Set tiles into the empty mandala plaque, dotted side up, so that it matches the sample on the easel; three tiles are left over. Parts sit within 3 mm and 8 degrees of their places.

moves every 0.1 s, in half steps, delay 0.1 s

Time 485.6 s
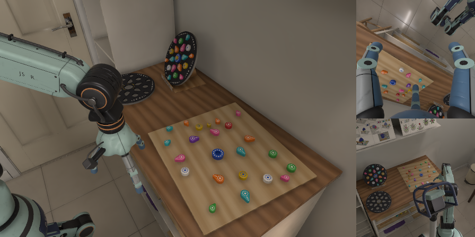C540 R461626355500600500445500583142t500418647i571541647m429541647e377541364

hold
R500496500
R500482500e498484499
R500466500e499466497
R500456500e499456497
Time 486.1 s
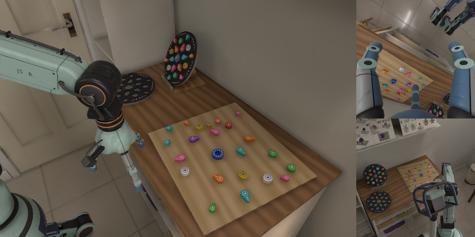C540 R461622355500600500445500583142t500418647i571541647m429541647e377540363

R502448501e498458496
R502448501e497458498
R500458500e499460497
R500460500e499460497
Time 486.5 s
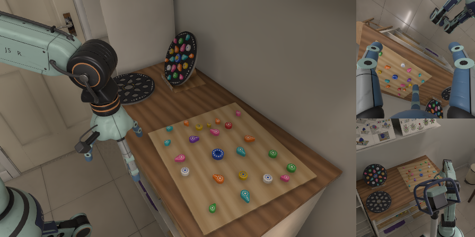C540 R461612355500600500445500583142t500418647i571541647m429541647e376531363

R500460500e500460500
R500460500e501460498
R500462500e501458498
R500474500e503458499
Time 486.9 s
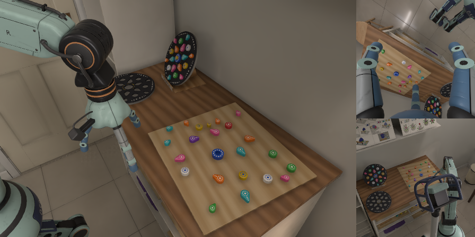C540 R461602355500600500445500583142t500418647i571541647m429541647e376519363

R500488500e504470500
hold
hold
hold
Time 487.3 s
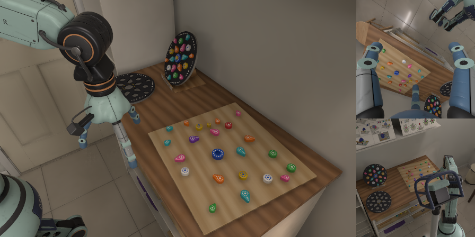C540 R461601355500600500445500583142t500418647i571541647m429541647e377516362

hold
R506552506500502500500t500503500i497498500m503498500
R513604514500506500500t500512500i490494500m510494500
R528606532500516500500i490494500m510494500
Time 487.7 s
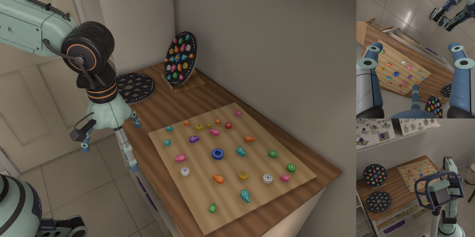C540 R462612356500600500447500585138t500422647i567538647m433538647e382517362

R544588552500528500500t500510499i491495499m509495499
R561582574501538498500t500507499i491495499m509495499
R573584590501544498500t500506500i490495500m510495500
R580588598501548498500t500506500i489494500m511494500
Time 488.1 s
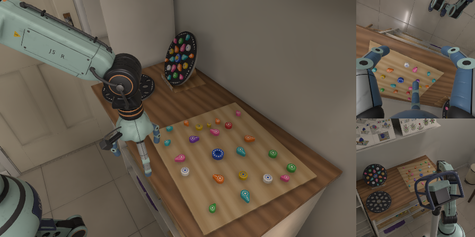C540 R473628368500600500466500594114t500434646i556532646m444532646e394522365

R583586597501548498500t500506500i489494500m511494500
R581584597501548498500t500507500i490494500m510494500
R575580591501544498500t500508500i490494500m510494500
R560572573501536498500t500509500i490494500m510494500
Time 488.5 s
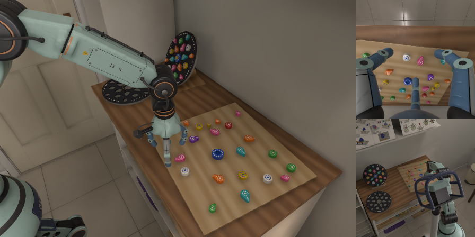C540 R490647389499600499501501600090t500441646i544525647m456525647e415537373

R545566555502528497500t500509500i490494500m510494500
R526554531502516497500t500509500i490494500m510494500
R511544513t500511500i490494500m510494500
R504532505501502498500t500512500i490494500m510494500
